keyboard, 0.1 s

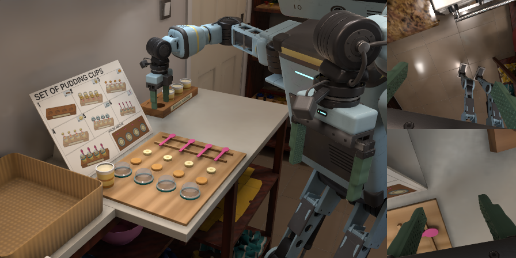R -113 588 1469, 1 100 2, 48 -2 88, 70. L 209 335 557, 0 100 0, -51 0 86, 110. Base. Camera 1560, 1 43 90, 100 -2 0

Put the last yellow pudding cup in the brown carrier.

R> a4 s23
